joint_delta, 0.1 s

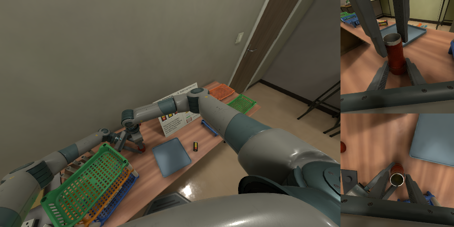R joints 71 5 -99 91 -110 79 163, 512 88 91, 0 1 -100, -96 -28 0, 50. L joints 46 33 -79 66 -50 67 -110, 513 90 19, -35 -81 -47, -92 39 0, 48. Torso joints 833. Base. Camera 133 -18 776, 64 -17 -75, -25 -97 0

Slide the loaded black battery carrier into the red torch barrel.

R530519510546526519449500 L500500500499500501499490 B500500500
